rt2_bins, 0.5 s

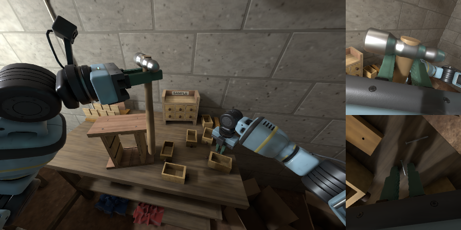R 578 -283 832, 0 0 -100, -80 -60 0, 15. L 480 17 1259, 45 -89 1, -89 -45 1, 25. Base. Head -4 35. Camera 201 -7 1331, 82 -6 -57, -7 -100 0

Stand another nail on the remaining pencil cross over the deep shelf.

0 127 128 132 128 128 128 255 128 128 128 128 128 128 254 128 128 128 128 128
